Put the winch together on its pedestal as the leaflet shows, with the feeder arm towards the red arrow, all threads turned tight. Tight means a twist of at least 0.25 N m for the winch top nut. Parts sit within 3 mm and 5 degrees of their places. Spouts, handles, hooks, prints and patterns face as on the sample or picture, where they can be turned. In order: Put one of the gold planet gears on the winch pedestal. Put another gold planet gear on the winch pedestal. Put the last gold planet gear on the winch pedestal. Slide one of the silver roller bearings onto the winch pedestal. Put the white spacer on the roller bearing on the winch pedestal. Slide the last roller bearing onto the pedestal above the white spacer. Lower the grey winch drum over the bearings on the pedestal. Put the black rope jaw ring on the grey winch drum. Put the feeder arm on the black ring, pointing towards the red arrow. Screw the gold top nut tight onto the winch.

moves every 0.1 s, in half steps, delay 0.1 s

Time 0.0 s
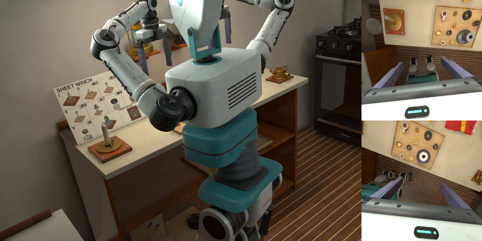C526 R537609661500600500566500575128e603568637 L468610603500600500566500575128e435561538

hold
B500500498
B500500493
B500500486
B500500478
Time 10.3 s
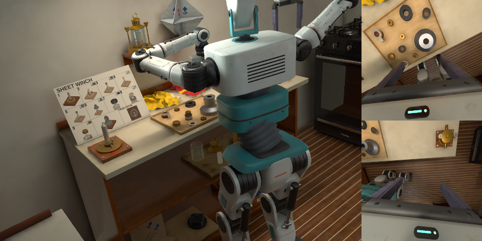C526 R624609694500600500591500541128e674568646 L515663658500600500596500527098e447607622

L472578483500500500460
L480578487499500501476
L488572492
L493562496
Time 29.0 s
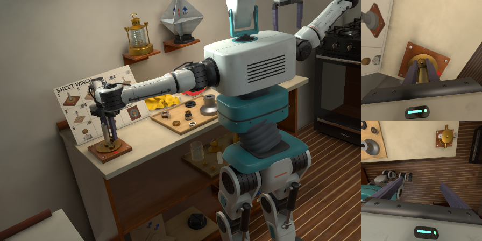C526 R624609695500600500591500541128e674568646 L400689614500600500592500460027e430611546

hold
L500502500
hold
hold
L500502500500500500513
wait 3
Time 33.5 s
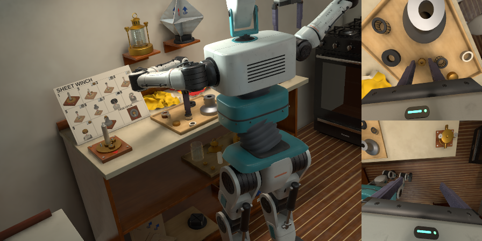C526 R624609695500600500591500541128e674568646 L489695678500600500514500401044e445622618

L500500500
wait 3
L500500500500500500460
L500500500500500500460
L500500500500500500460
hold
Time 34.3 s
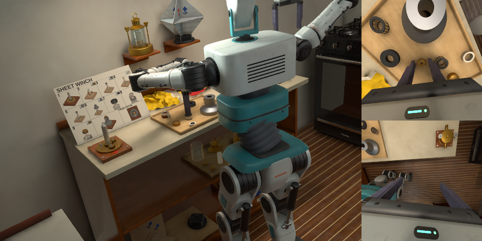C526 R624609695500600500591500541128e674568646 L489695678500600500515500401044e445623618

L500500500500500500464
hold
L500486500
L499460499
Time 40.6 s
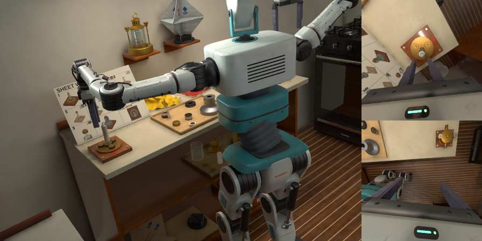C526 R624609694500600500591500541128e674568646 L392659609499600501513501401041e430608546

Re501498499 L578478560e491490527
L582500564
L582512564500498500500
L582518564
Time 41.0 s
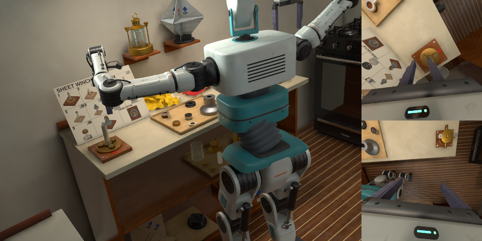C526 R624609694500600500591500541128e674568645 L407654620499600500514500401049e429607551

L584518565501498499500
L584518565
L582518564500498497500
L580518564e499500564
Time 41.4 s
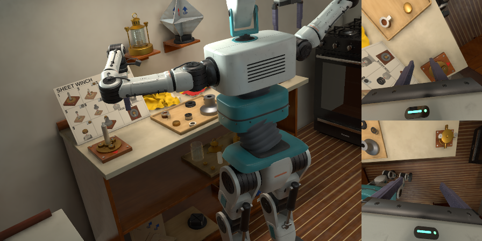C526 R624609694500600500591500541128e674568645 L425658634499600500516500401054e427608561

L581518565501498499500e500496568
L582518564
L582518564500498500500
L581518563500498500500
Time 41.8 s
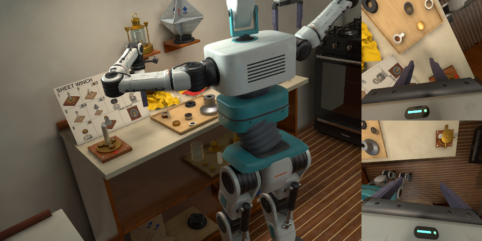C526 R624609694500600500591500541128e674568645 L443662648500600500517500402054e427608576

L581518563501498499500
L582518564501498499500
L581518565e528502582
L581518565500498500500e535498583
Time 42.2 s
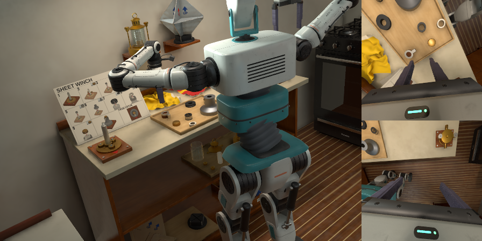C526 R624609694500600500591500541128e674568645 L461666662500600500519500402054e431610595

L581518563
L581518563503498500500
L581518563
L582518564501498499500
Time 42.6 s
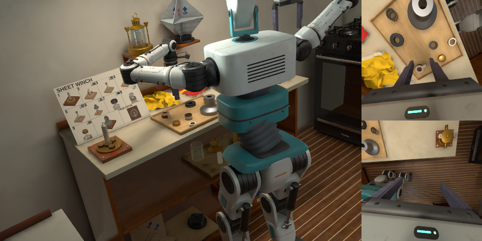C526 R624609695500600500591500541128e674568645 L479670676500600500520500402054e440611613

L582518564
L582518564
L582518564501498501500e577502561
L579520561e582498558
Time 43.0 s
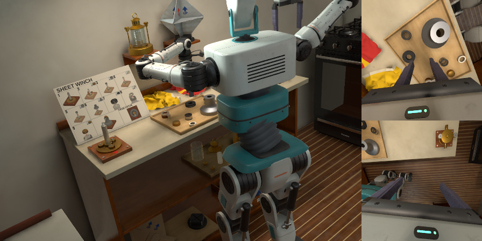C526 R624609695500600500591500541128e674568645 L497674690500600500521499402054e454613629

L574524559503498500500
L560532549
L543542536
L524542522
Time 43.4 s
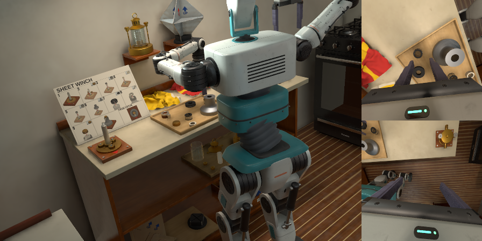C526 R624609695500600500591500541128e674568645 L515681704500600500523500403054e475615641

L509526508
L500510503
L500502500
hold
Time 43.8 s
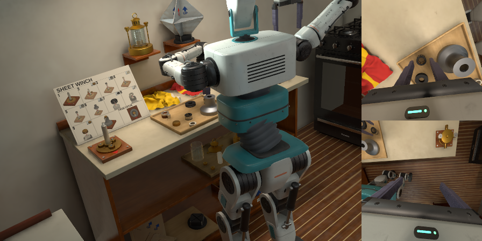C526 R624609695500600500591500541128e674568645 L517686705500600500523500403054e477617642

L500500500
hold
hold
L499518501
L497534503
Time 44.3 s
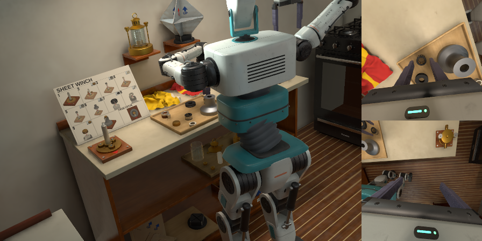C526 R624609694500600500591500541128e674568645 L517687706500600501523501403054e476617642

L499536501
L499528501
L500516500
hold
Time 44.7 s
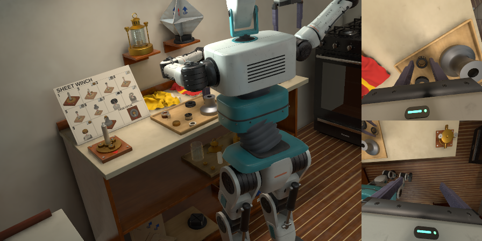C526 R624609695500600500591500541128e674568645 L516694706500600500523500403054e477621641

hold
hold
L500500500499500499460
L500500500499500499460
L500500500500500500460
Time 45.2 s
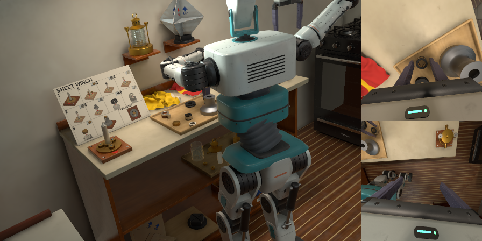C526 R624609694500600500591500541128e674568645 L516694706500600500523500403054e478621641

hold
L500500500500500500460
hold
L499484499
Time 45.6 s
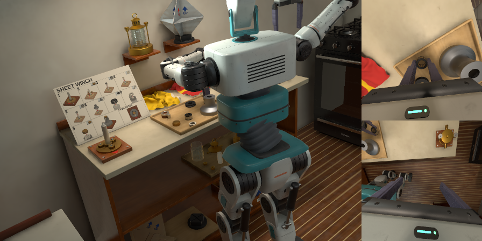C526 R624609694500600500591500541128e674568645 L516694706500600500523500403036e478621641

L497458497
L487434491500498500500e479464497
L471418476500494500500e458454489
L450420460499488501500
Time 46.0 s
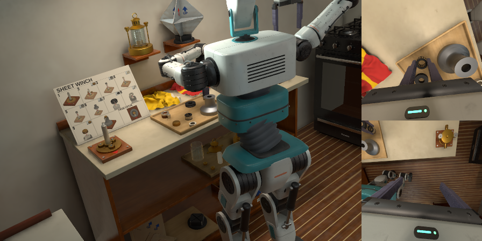C526 R624609695500600500591500541128e674568645 L514683704500600500524500403036e472614640

L434436445497480500500
L423454436499476499500
L417470430499476499500
L416480429497476500500e420490433
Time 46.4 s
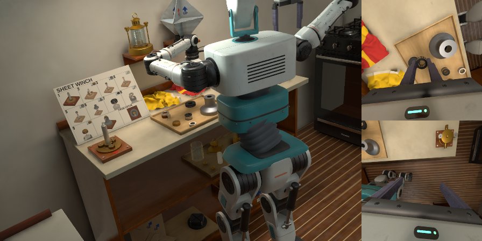C526 R624609695500600500591500541128e674568645 L502671694500600501536501407036e458611632

L414484428497476500500
L414484428497476500500
L414484428497474500500
L416484429499474501500
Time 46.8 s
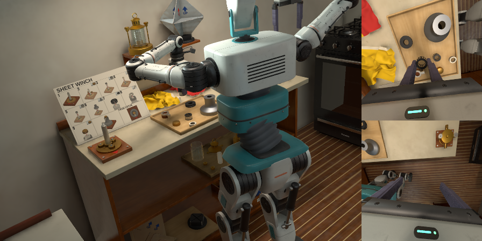C526 R624609695500600500591500541128e674568645 L481666677500600501554500416036e439609612

L416484429499476501500
L416484429499476499500e460490410
L415482431499476499500
L416482429499476501500
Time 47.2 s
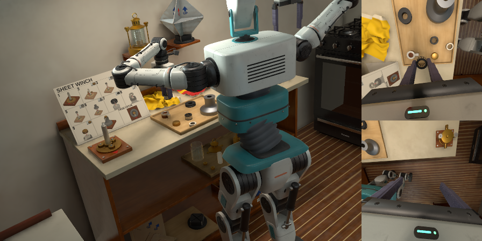C526 R624609695500600500591500541128e674568645 L465663663500600501568500426036e431609596

L416484429499476501500
L415484431497476500500
L415482431497476500500
L416482429499476501500
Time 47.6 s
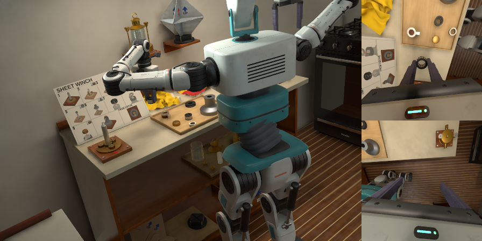C526 R624609694500600500591500541128e674568645 L446660648500600500580500440036e427608577

L417482430500476500500
L417484430500476500500
L416484429499476501500
L415482431499476501500
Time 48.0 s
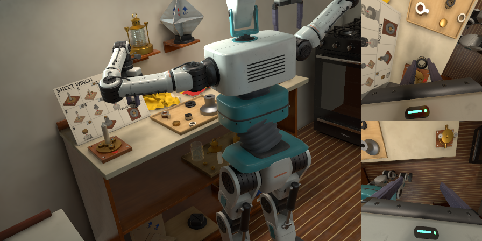C526 R624609694500600500591500541128e674568645 L427656632501600500590499456036e427608559

L415482431499476501500
L417486430499476501500
L419490432499478501500
L431504442499482501500
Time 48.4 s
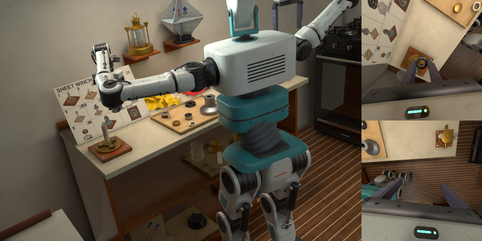C526 R624609695500600500591500541128e674568645 L409652617501600500596499473036e429608548

L447524457499488501500
L466530472500494503500
L487520488
L499510499500500500500
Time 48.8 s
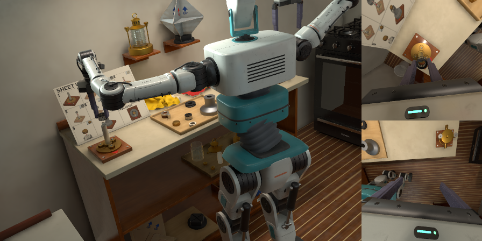C526 R624609695500600500591500541128e674568645 L397656607500600500598500483036e431608543

hold
hold
hold
hold
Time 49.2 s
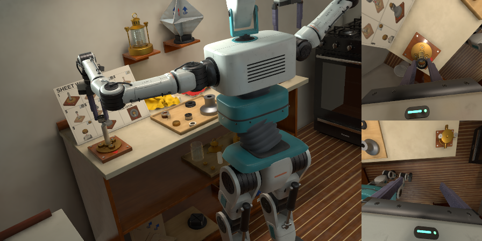C526 R624609695500600500591500541128e674568645 L397657606500600500598500483036e431608543

L499516501
L499532501
L500532500
L500526500
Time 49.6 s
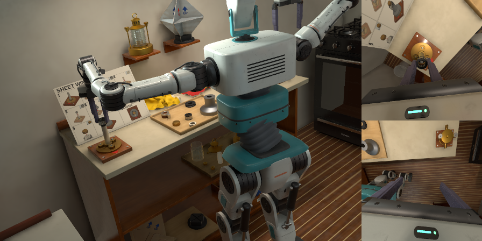C526 R624609695500600500591500541128e674568645 L396662607500600500598500483036e431608542

L500524500
L500524500
L500534500
L500546500
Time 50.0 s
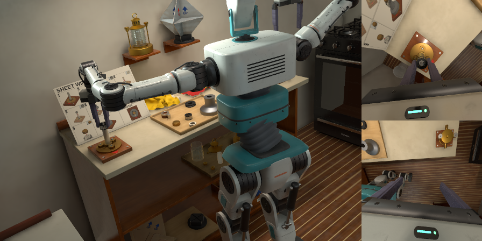C526 R624609695500600500591500541128e674568645 L396667607500600500598500483036e432608541

L500554500
L500554500501500501500
L500552500
L500548500
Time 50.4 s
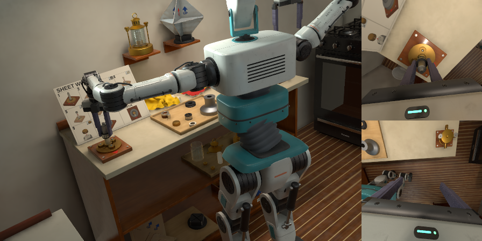C526 R624609694500600500591500541128e674568645 L396680607500600500598500482036e432609540

L500536500
L500522500
L500510500
hold
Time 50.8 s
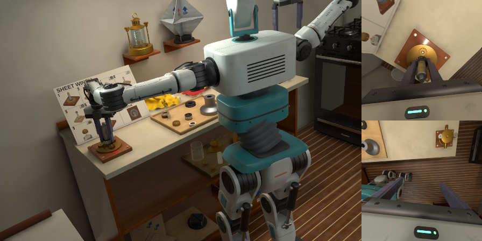C526 R624609694500600500591500541128e674568645 L396686607500600500598500483036e432609541

hold
L500502500500500500514
hold
hold
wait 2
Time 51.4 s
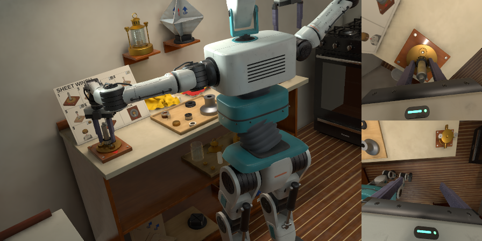C526 R624609695500600500591500541128e674568645 L396686607500600500598500483050e432609541

hold
L500496500
L500476500
L500450500
L501422499
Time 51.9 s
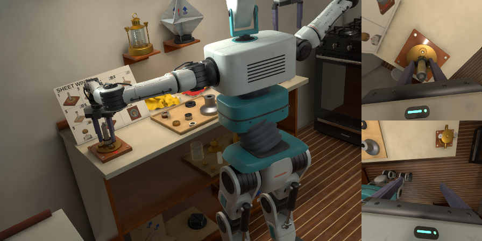C526 R624609695500600500591500541128e674568645 L396684607500600500598500482050e432609541

L504406501
L520404508
L539414514499498499500
L563440522499490499500
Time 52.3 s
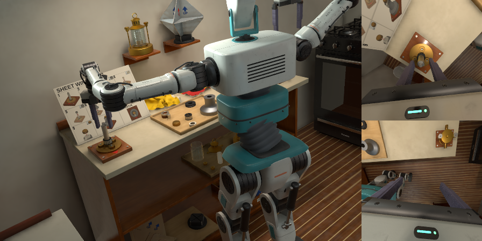C526 R624609694500600500591500541128e674568645 L399662608500600501599500483050e432608541

L584468530499480499503
L594492534500476500500
L598510535500474500500
L598520535500474497500
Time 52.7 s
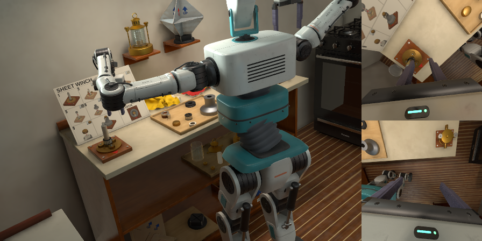C526 R624609695500600500591500541128e674568645 L417657614499600500600501497053e431608543

L598524535500476497500
L596526534500476497500
L596526534500474497500
L596526534500474497500e485506549
